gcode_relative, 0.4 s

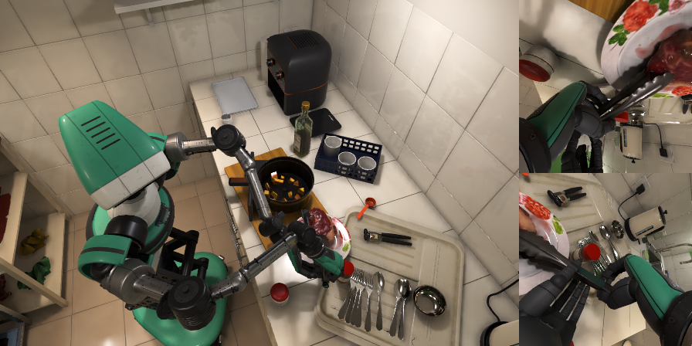R 657 -165 136, -9 -25 -96, 100 -3 -9, 12, tips 15 31 124, 23 58 125, 7 58 123, -10 43 56, -22 42 51. L 659 -105 103, 98 -13 -11, 16 41 90, 29, tips 17 -26 124, 21 -71 125, 4 -70 125, -13 -69 121, -27 -69 109. Base. Camera 509 -565 1123, -6 63 -77, 100 6 -4

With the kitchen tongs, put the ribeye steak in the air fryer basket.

T1 G91 G1 X-0.1 Y0.7 Z29.3 A11.4 B-1.4 C-0.1 S0.0
T1 M100 (middle) -0.3 1.1 1.6
T2 G91 G1 X0.5 Y4.9 Z42.4 A11.2 B-0.7 C-0.3 S11.1
T2 M100 (thumb) -1.4 0.2 0.2
T2 M100 (index) 0.1 2.2 0.1
T2 M100 (middle) -0.5 0.8 -1.0
T2 M100 (ring) 0.8 1.4 -0.1
